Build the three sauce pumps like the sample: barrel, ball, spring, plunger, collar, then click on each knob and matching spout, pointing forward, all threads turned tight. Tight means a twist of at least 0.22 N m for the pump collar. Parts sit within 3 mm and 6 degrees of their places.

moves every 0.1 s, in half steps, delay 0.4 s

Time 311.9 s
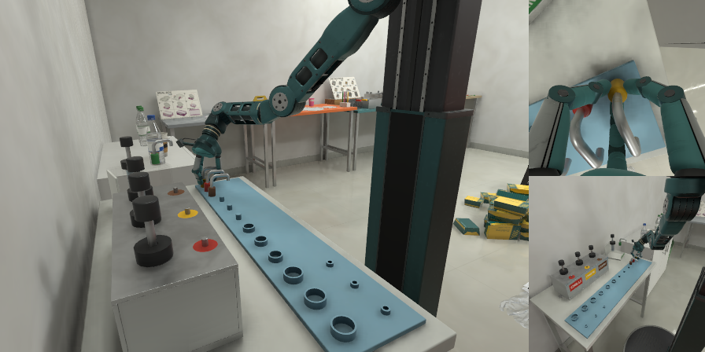C519 R444585501481598499545510589018t500484652i516509652m485509651e517518482

R500416494i483489490m515491491
R504408476i483489490m515490491
R507414451i482489490m515490491
R513436423
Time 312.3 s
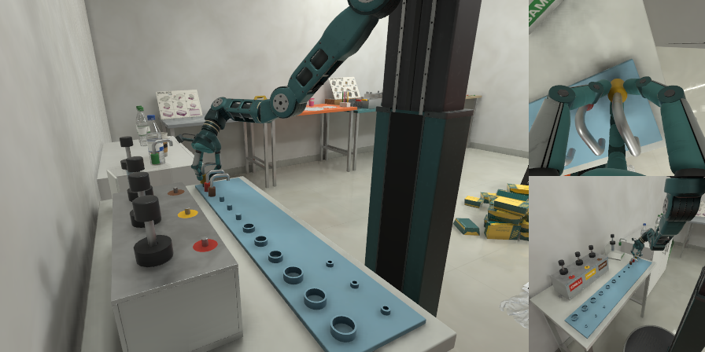C519 R444578501481598499545510589018t500484652i516509652m485509651e518519481

R517458401i483489490m515490491
R519478391i483489489m515490491
R518484388i483489489m515490491
R518488388i483489489m515490491
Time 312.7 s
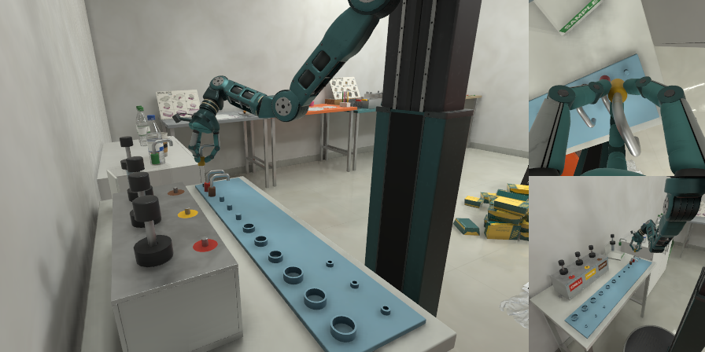C519 R446561492481598499545510589018t500484652i515509652m485509651e520523476

R518488388i483489490m515490491
R518488388i483489490m515490491
R518486388i483489490m515490491
R520486389498498499500i483488490m515490491
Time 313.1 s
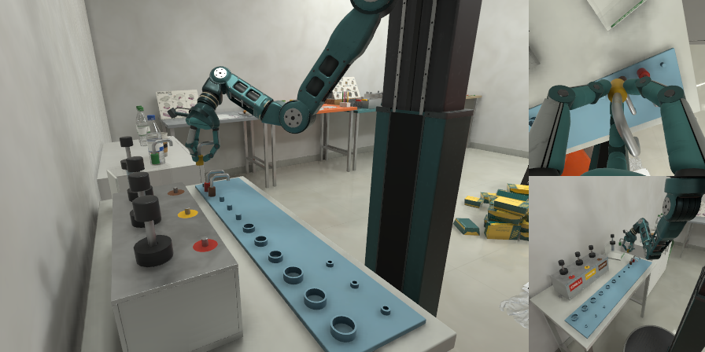C519 R450557469481598499545509589018t500484652i515509652m485509651e525529464

R518486388i483488490m515490491
R518488388i483488490m515490491
R518488388i483488489m515490491
R520488389i483488489m515490491
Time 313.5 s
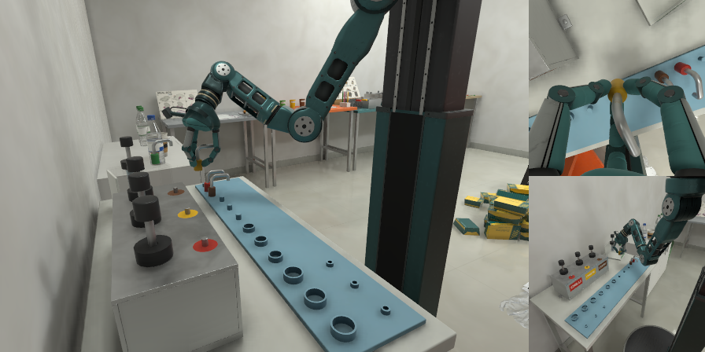C519 R454554446481598499545510589018t500484652i515509652m485509651e528533454

R520486389i483488490m515490492
R518486388i483488490m515490492
R518486388i483488490m515490491
R519486393i483488490m515490491
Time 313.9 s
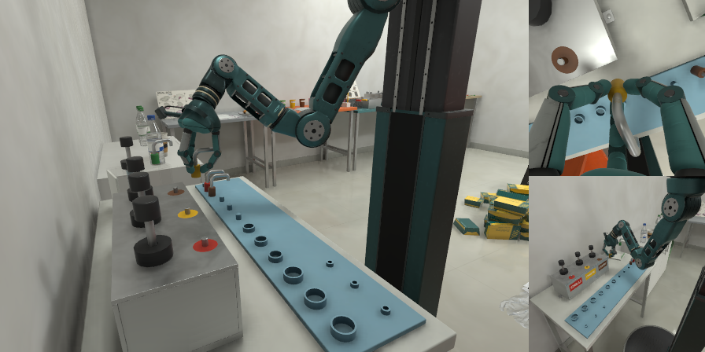C519 R457551423481598499545510589018t500484652i515509652m485509651e530534445

R518486395i483488490m515490491
R516488405i483488490m515490491
R514492419500498500500i483488490m515490491
R510492439i483488490m515490491
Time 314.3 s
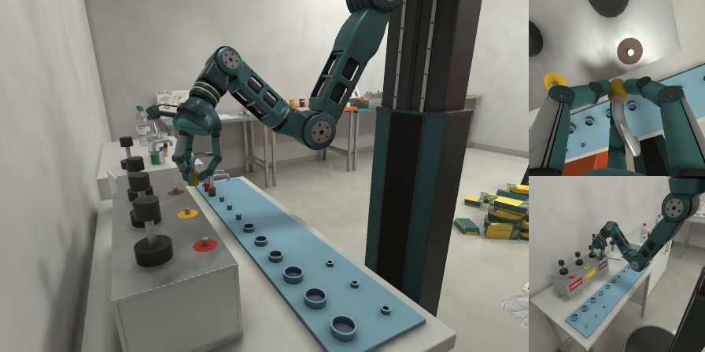C519 R461549401481598499545510589018t500484652i515509652m485509652e530533435

R507494457i484488490m515490491
R503496477i484488490m515490491
R503498493498500499500i484488490m515490491
Ri484488490m515490491
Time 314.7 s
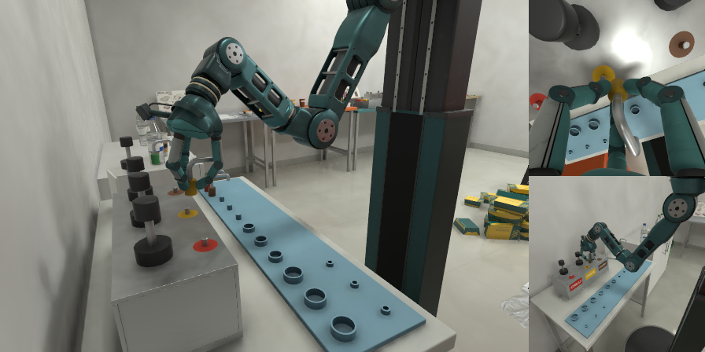C519 R464547383481598499544509589018t500484652i515509652m485509652e529530427

Ri484488490m515489491
R499502502499500502500i484488490m515489491
R497508503494500508500i484488490m515489491
R497516507489500517500i484487490m515489491
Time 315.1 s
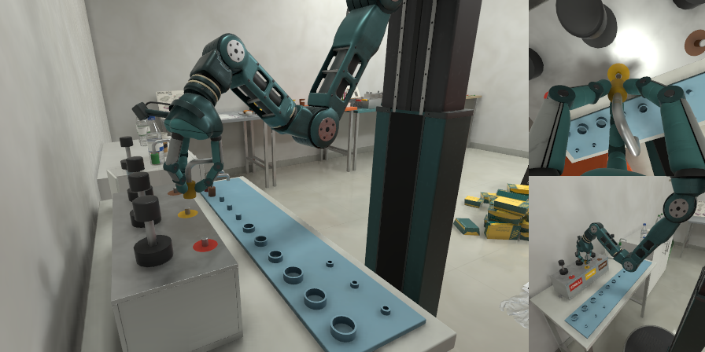C519 R465546380482598498544510589018t500484652i515509652m485509652e529530425

R501520509486500522500t500515492i484487490m515489491
R506520507487500525500i484487490m515489491
R506518502492500518500i484487490m515489491
R503518499i484487490m515489491
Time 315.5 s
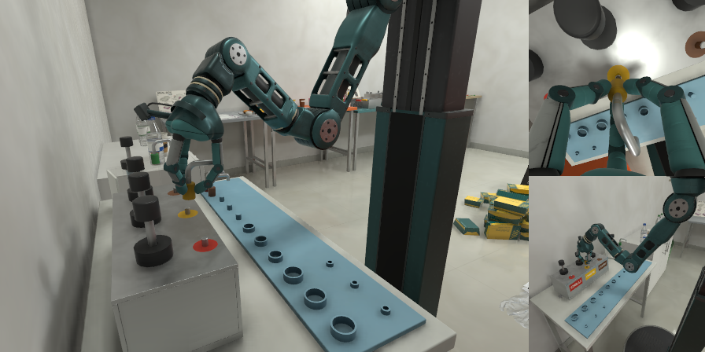C519 R464548381476597495543516589018t500484652i515509652m485509652e532532428

R495512496i484487490m515489491
R491508496501500498500i484487490m515489491
R489502495505500489500i484487490m515489491
R491500496510500480500i484487490m515489491
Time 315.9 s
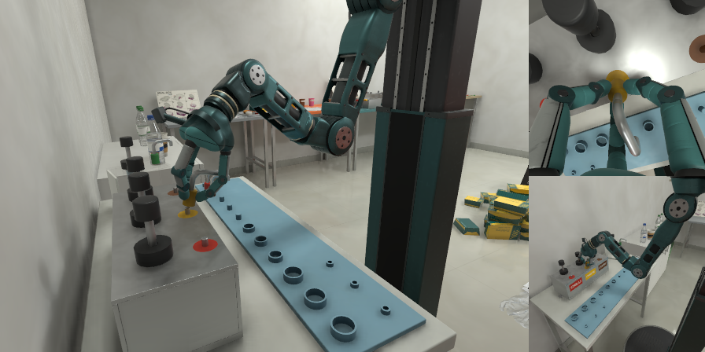C519 R465552382464593489541526587018t500484652i515509652m485509652e541536433

R491500496513500475500i484487490m515489491
R493504497513500475500i484487490m515489491
R494506498508500482500i484487490m515489491
R498506499504500491500i484487490m515489491
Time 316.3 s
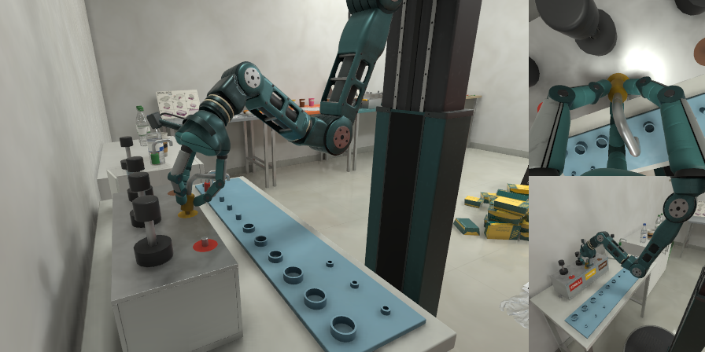C519 R463553381471595492542520588018t500484652i515509652m485509652e536534431

R500502500502500496500i484487490m515489491
R502500501i484487490m515489491
Ri484487490m515489491
Ri484487490m515489491
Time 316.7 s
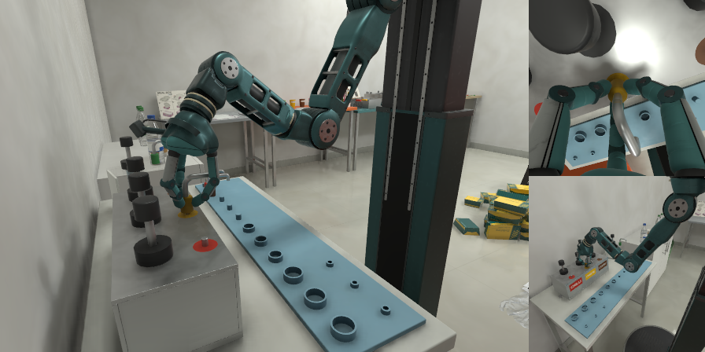C519 R462554380484599498544509589018t500484652i515509652m485509652e530530427

Rt500518490i480484486m519486487
R500506500t500528482i468478473m531480474
R500512500t500533476i462475464m537477465
R500516500t500533476i462475464m537477466
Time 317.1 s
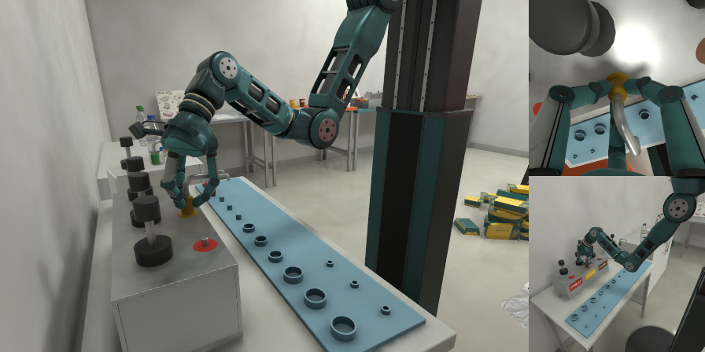C519 R463554381484599498544508589018t500484652i515509652m485509652e529530427

R500518500i462475463m537477466
R500524500i462475464m536477467
R500532500i462475464m536477467
R500538500i462475464m536477467
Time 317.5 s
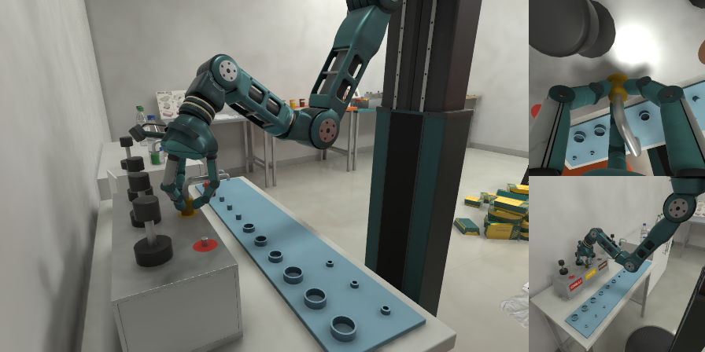C519 R463555381484599498544509589016t500485651i515509651m486508650e530531427

R502540501
hold
hold
R500528500
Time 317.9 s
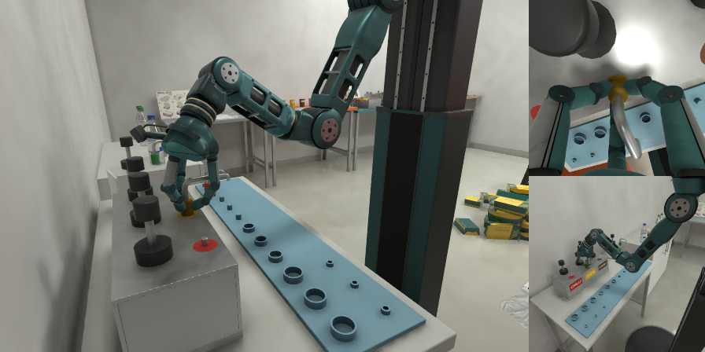C519 R462556380482598497544510589016t500485651i515509651m486508650e530531427

R501518503
R502510501
R502504501
R502502501
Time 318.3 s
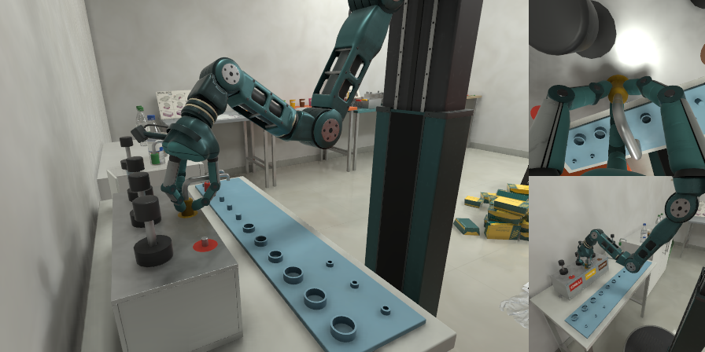C519 R462556380482598497544510589016t500485650i515509651m486508650e530531427

Rt500532478m537478467
hold
hold
Rt500518490i477487485m522487486
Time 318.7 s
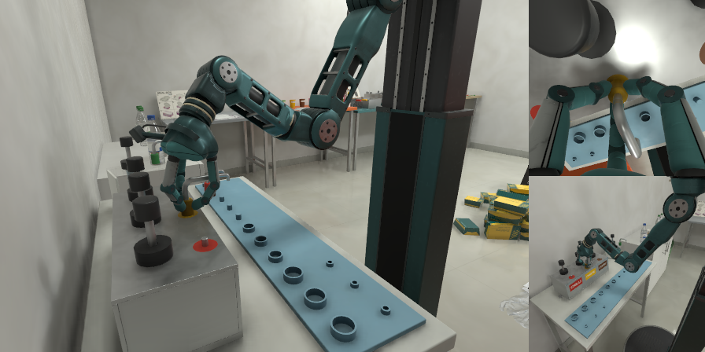C519 R462556380484599498544509589016t500485651i515509651m486508650e530531427

Rt500500499i499500500m501500500
Rt500499500i501500500m499500500
Rt500499500
Rt500499500i501500500m499501500
Rt500498500i501501500m498501500
Rt500490500i508504500m491505501
Rt500483500i515508500m486508501
Rt500481501i516509500m483510501
Rt500487501i512507501m487507501
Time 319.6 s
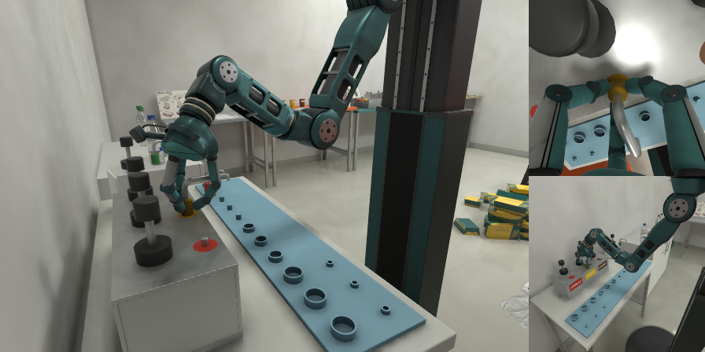C519 R463556381484599498544508589022t500481651i518510652m484509651e530531427

hold
hold
Rt500499500
hold
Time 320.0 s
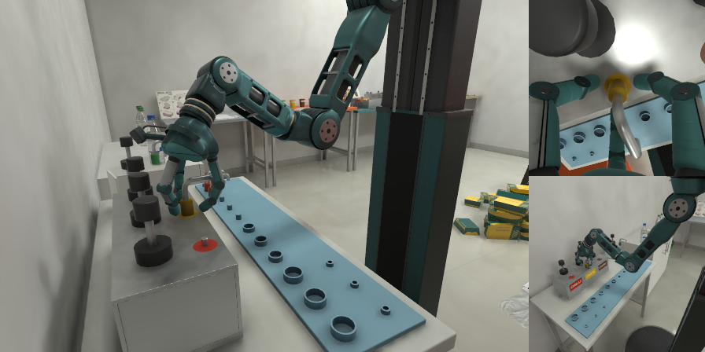C519 R463556381484599498544508589057t500462652i532518652m469518652e530531427

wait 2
R500472500t500503500i496497499m504498500
R500442500t500514497i482490494m517490495
R497412501t500504499i495497499m505497499
R500402506t500498501i504502501m497502501
R497406523
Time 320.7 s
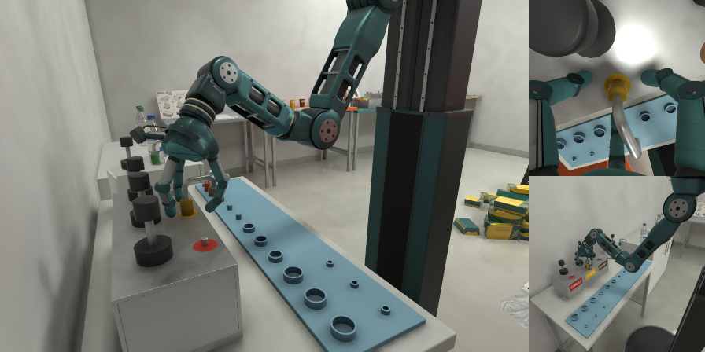C519 R463556381484599499544508589066t500459652i536521653m464521652e530530427

R496428542500500500500m495503501
R491464568
R487496588
R488520601
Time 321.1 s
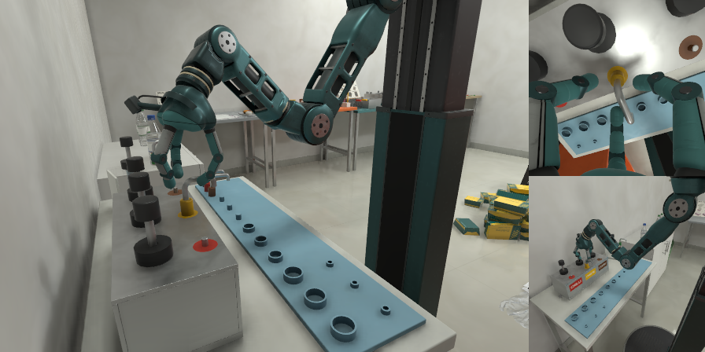C519 R463538381484599498544509589055t500463652i531518652m470518652e522525423

R487528605502500501500
R487534605
R487534605
R488534606500502500500
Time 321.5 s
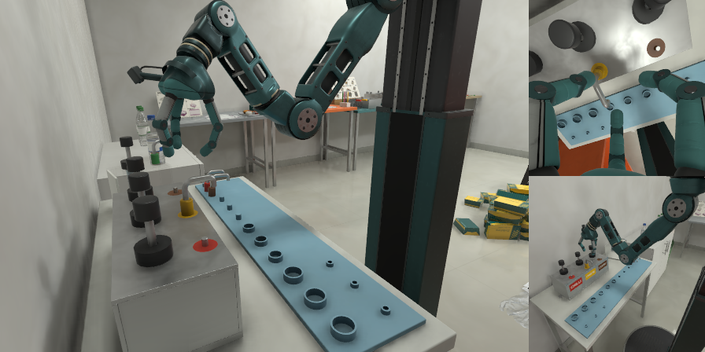C519 R461532396484599498544509589061t500462653i534519652m466519652e520526431

R488534608
R486534607
R486532607502500501500
R487532605
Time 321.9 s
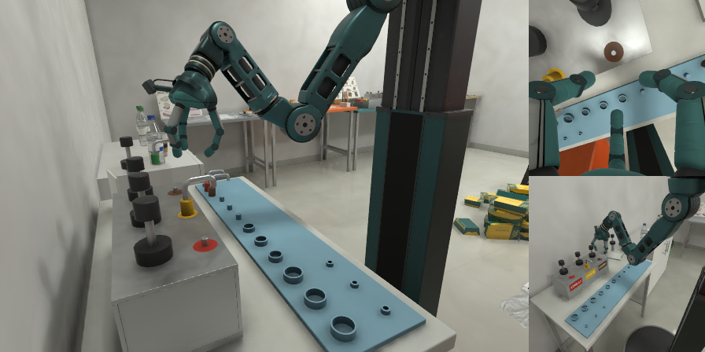C519 R458539418483599498544509589061t500462653i534519652m466519652e523530443

R488532606
R489532604
R487532605501502503500
R486534607
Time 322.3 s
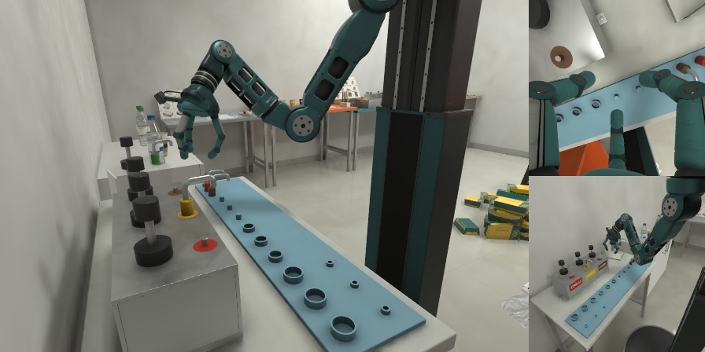C519 R455545440483598498545509589061t500462653i534519652m466519652e525531453

R487534605
R488534601
R488536597
R490542580
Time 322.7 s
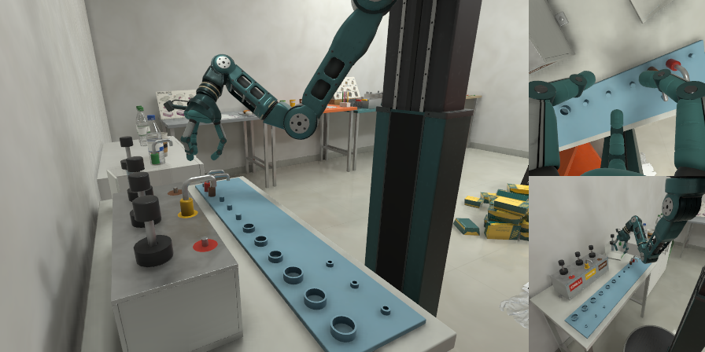C519 R453552462482598499545510589061t500462653i534519652m466519652e525530463

R493546558
R495544533
R498538516
R500522504
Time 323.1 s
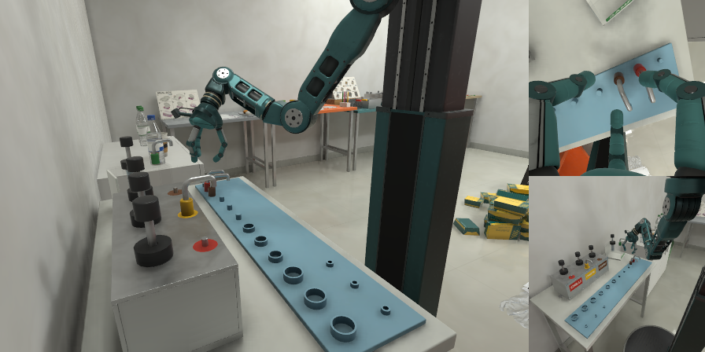C519 R450560482482598499545510589061t500462653i534519652m466519652e524527471

hold
hold
R503520499t500503500i498499500m502499500
R507542499t500509500i493496500m507496500
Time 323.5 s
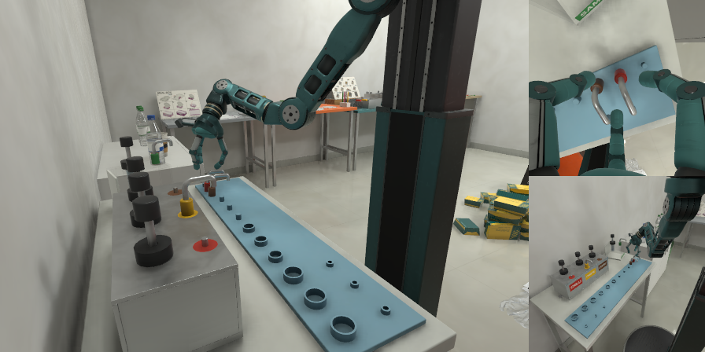C519 R449568489482598499545509589061t500462653i534519652m466519652e524527473

R506560500t500513500i490494500m510494500
R501564503499500502500t500513500i490494500m510494500
R498558506t500513500i490494500m510494500
R497546507t500506500i490494500m510494500
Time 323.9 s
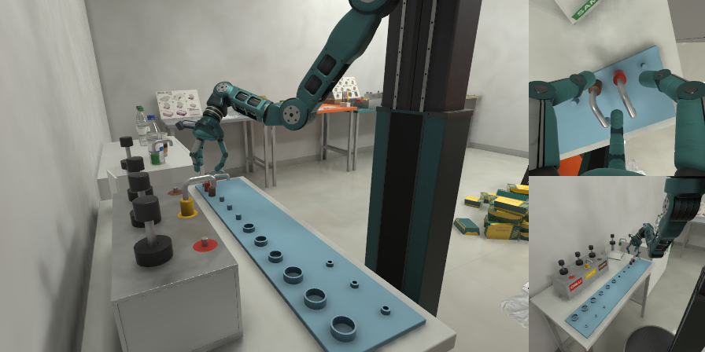C519 R450571489482598499545509589058t500464653i533519652m467519652e525528472

R496524505t500506500i491495500m506497500
R497508501i496497500m505497500
R500500500t500504498i498499498m503498498
Rt500507496i492496495m508495495
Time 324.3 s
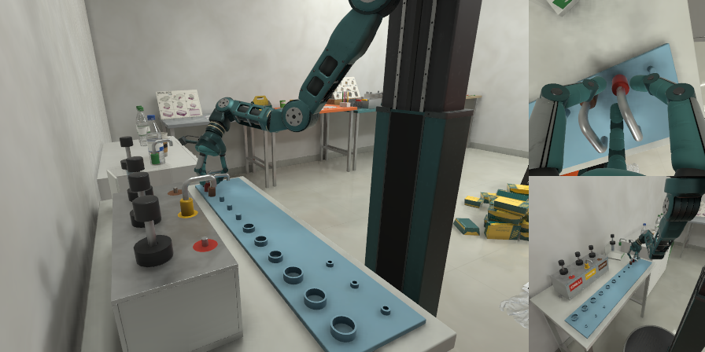C519 R450583489481598499545510589028t500480653i521512652m479512653e526528473

Rt500511495i487493493m512493493
Rt500510495i487493493
hold
Ri488493494
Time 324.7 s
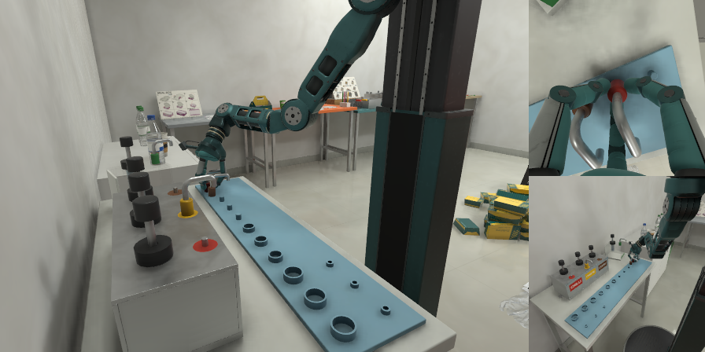C519 R450585490481598499545510589020t500482653i517510652m484509652e525528473

Rm512493494
hold
hold
R500480500
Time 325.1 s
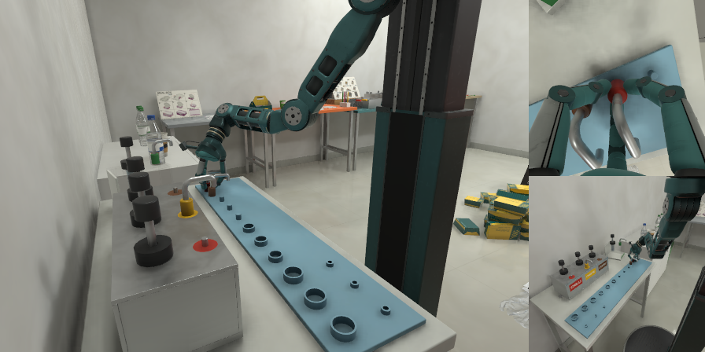C519 R450586490481598499545510589019t500483652i516509652m484509652e525528473

R501456498
R500430494
R502416486
R506410464t500511495i487493493
R514416441501500498500t500512494i485491492m514492492
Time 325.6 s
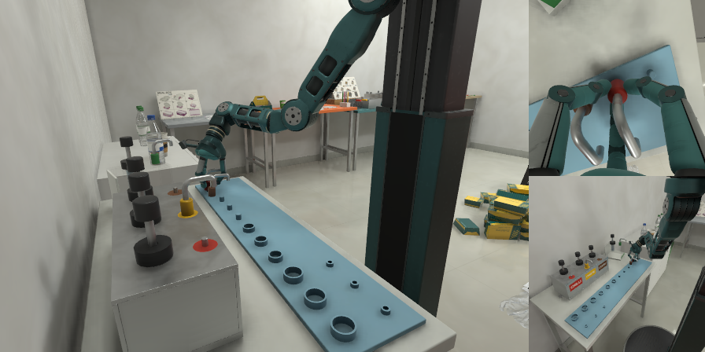C519 R450583490481598499545510589018t500483652i516509652m485509652e526528473

R519432417t500513494i483490491m516491491
R521446403t500514493i483490490m517491490
R522456394
R520458394
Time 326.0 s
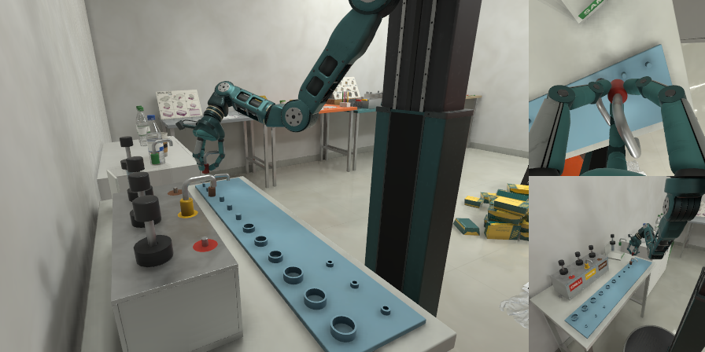C519 R450566485481598499545510589018t500483652i516509652m485509652e525528472

R522460396499498497500
R522460396t500512494i486492492m514492492
R522460394t500509496i488493494m511494495
R520460394
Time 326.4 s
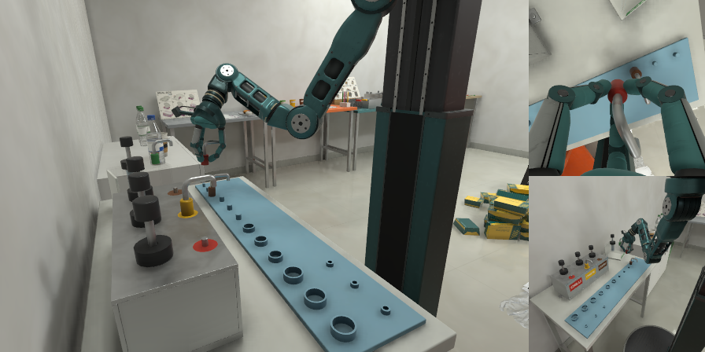C519 R455554462481598500545509589018t500484652i515509651m485509651e528532461

R520458394
R522458396m512494494
R522458394
R522460396
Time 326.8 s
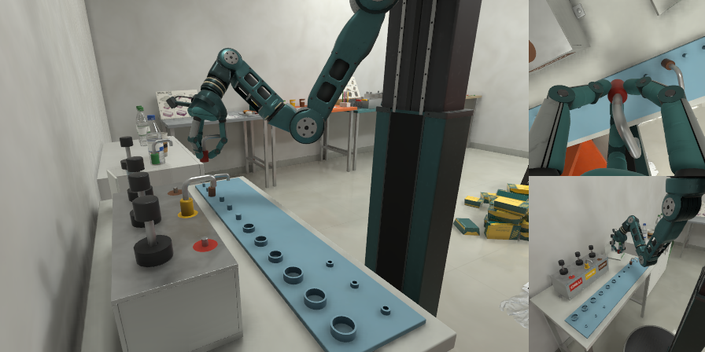C519 R460545441482598500545508589018t500483652i516509652m485509652e528533452

R522458396
R522460394499498497500
R521466392
R521476392
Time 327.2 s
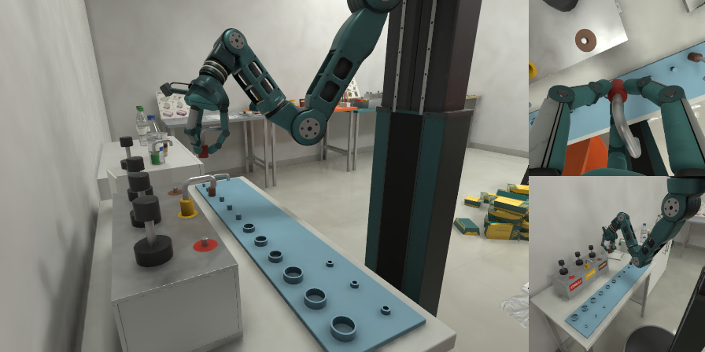C519 R464537419482598499545509589018t500483652i516509652m485509652e526531442

R522494390
R524512391
R523532393
R522542396t500511495i486492493m514493493
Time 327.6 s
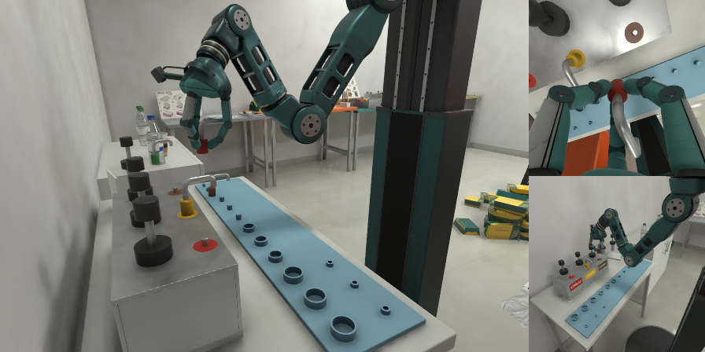C519 R469530397484599499544508589018t500483652i516509652m485509652e523527429

R520548400t500513493i485491491m516492491
R520548404t500514493i483490490m517491490
R518542414m517491490
R516536426498498499500m517491490
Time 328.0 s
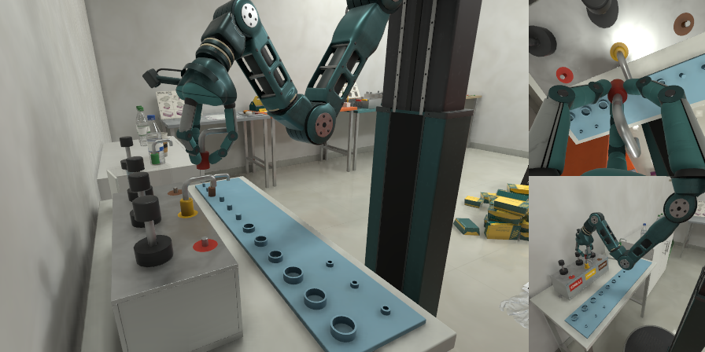C519 R473535375484599500544508589018t500483652i516509652m485509652e527526419

R510526444m517491490
R508518460
R504510480t500512494i486492492m514493492
R500504494t500509496i488493494m511494494
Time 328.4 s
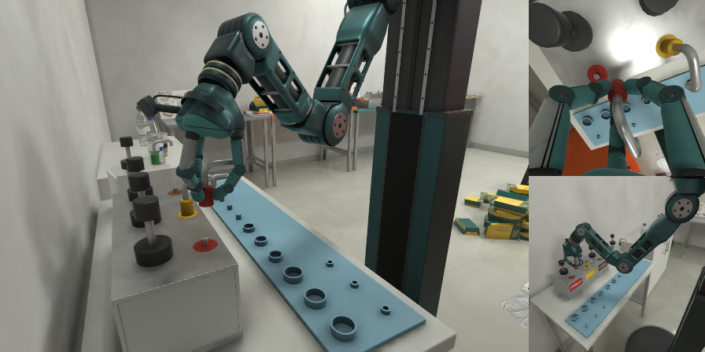C519 R477544357484599499544508590018t500484652i515509652m485509651e532526412

R500500500
Rm512494494
R500500500499500502500m512494494
R498508504496500509500
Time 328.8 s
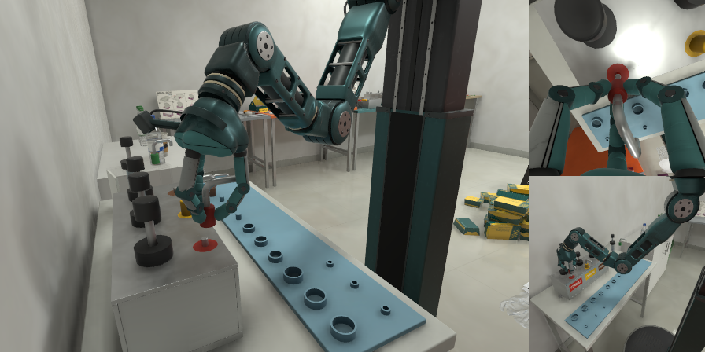C519 R478547351484599499544508590018t500483652i516509652m485509652e533525410

R500516506492502520500
R503520508487502525500
R508520506487500527500
R505518504492500518500
R502518501
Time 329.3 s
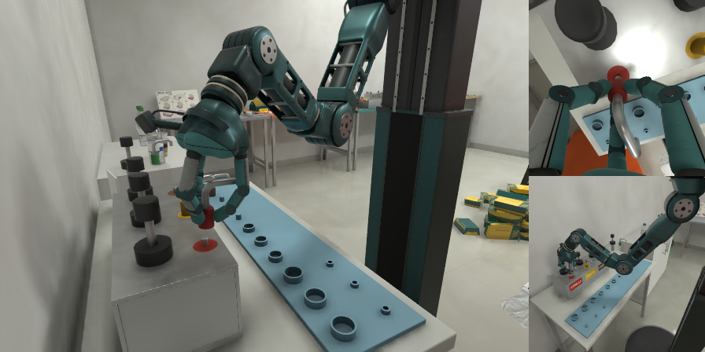C519 R478548351478597496543513589018t500483652i516509652m485509652e536528413

R494512498
R491508496501500498500
R489502495505500489500
R491500496508500480500
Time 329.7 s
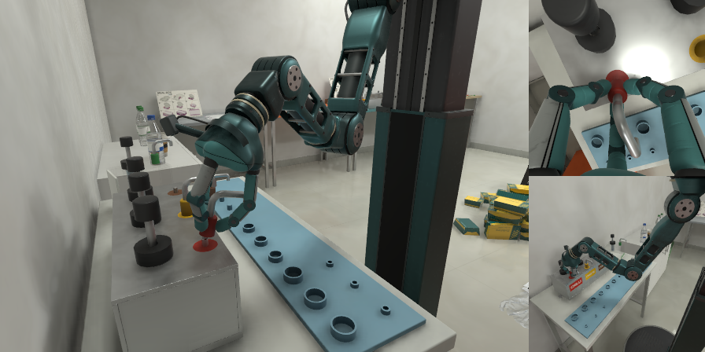C519 R479552352465593490541524588018t500483652i516509652m485509652e542533419

R491500496511500474500t500510495m513494493
R493504497513500475500t500512494i485491492m515493492
R494506498510500482500t500510495i487493493m513494493
R498504499504500491500i488493494m512495495
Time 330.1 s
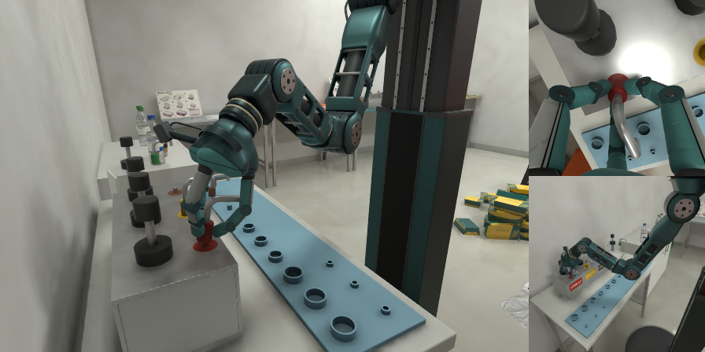C519 R477553351472596493543519589018t500483652i516509652m485509652e539530416

R500502500m512495495
Rm512495494
Rm512494494
Rm512494494
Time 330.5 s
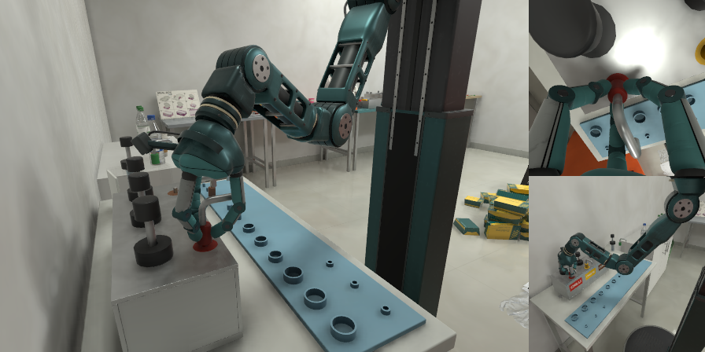C519 R476554351485599500544507589018t500483652i516509652m485509652e533526412

R500502500t500512494i485491491m515493491
R500506500t500520489i475486483m525487483
R500512500t500524485i470483478m530484478
R500516500m529484479
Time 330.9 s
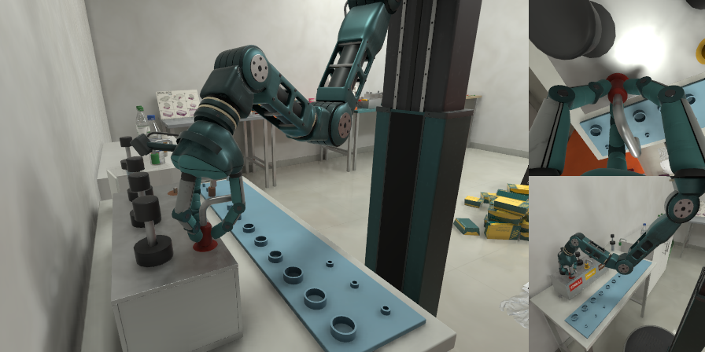C519 R476554351485599500544507589018t500483652i516509652m485509652e533526412

R500518500t500524486m529484479
R502524501t500527484i467481474m533483475
R502532501t500530480i464479469m536481470
R500536500t500533477i461477464m538479466
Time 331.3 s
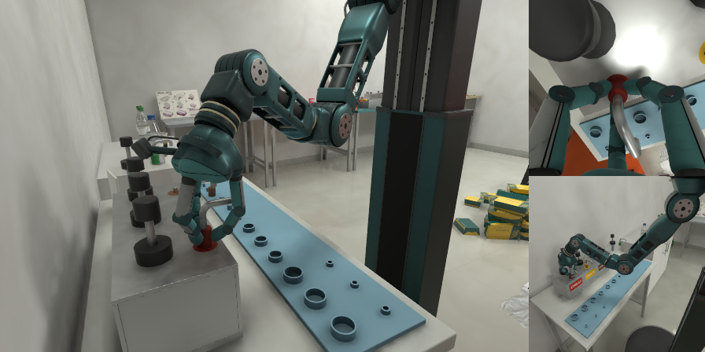C519 R476556351485599499544508589017t500484651i515509651m485508651e533526412

R500538500m538478466
R500538500
Ri461478465
R500526500
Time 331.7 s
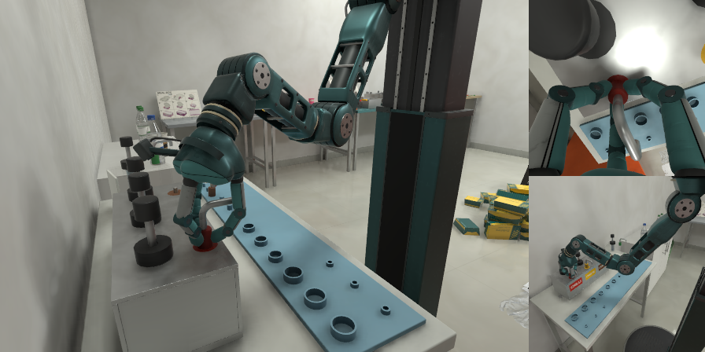C519 R476556351483599498544509589016t500485651i515509651m486508650e534527413

R500516500
R500508500504500495500
R500502500
R500500500
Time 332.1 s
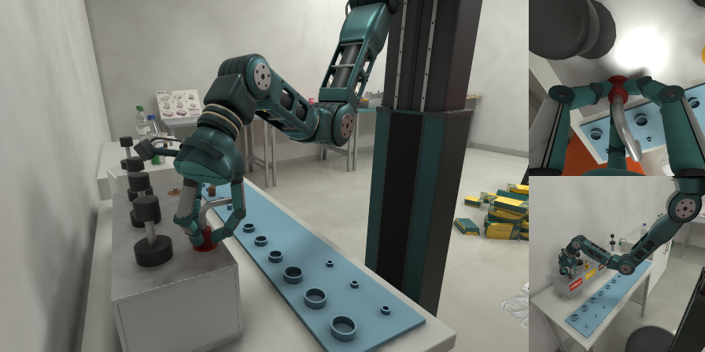C519 R476556351483599498544509589016t500485651i515509651m486508650e534527413

hold
hold
Rt500518490i477487486m522487486
Rt500501500i499500500m501500500
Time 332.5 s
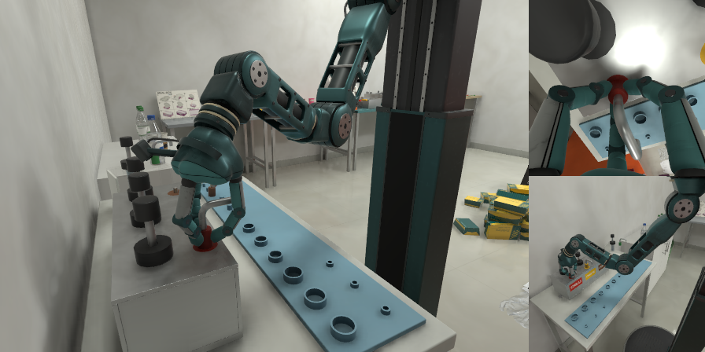C519 R476556351485599500545507589016t500485651i515509651m486508650e533526412

Rt500499500i501500500m499500500
Rt500499500
Rt500499499i501500499m499500499
Rt500498499i501501499m499501499
Rt500490500i508505500m491505501
Rt500483501i515509501m484509502
Rt500481501i517510501m482510501
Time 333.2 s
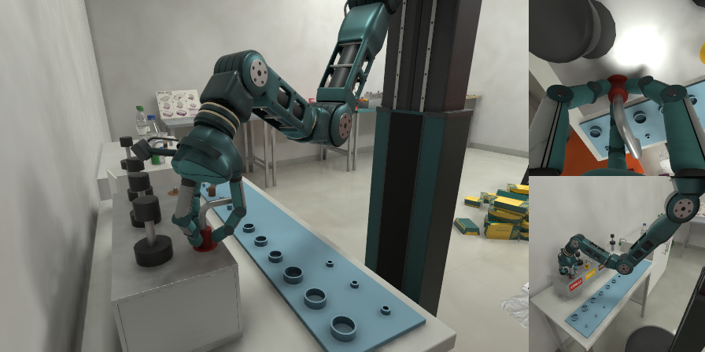C519 R476556351486599500545507589022t500482651i518510651m484510650e533526412

Rt500486501m488507501
Ri506503500
hold
hold
hold
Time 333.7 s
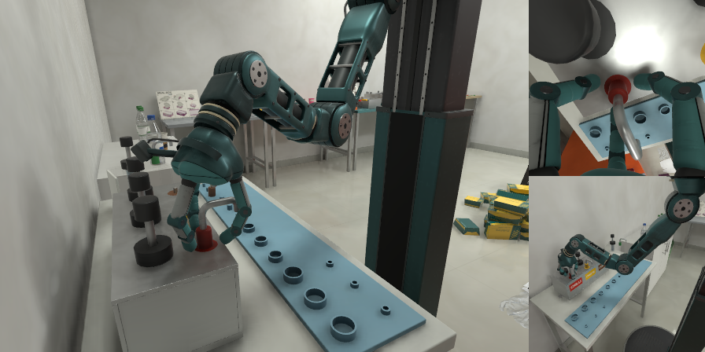C519 R476556351486599500545507589053t500466652i531518652m470517652e533526412

R500472500t500501500i499499500m501499500
R499438502t500510498i488493498m512493497
R499408502500502500500t500502500i499499500m502499500
R500398506501504498500t500509498i490494497m511494497
R496406524500504500500t500497501i504502501m496503501
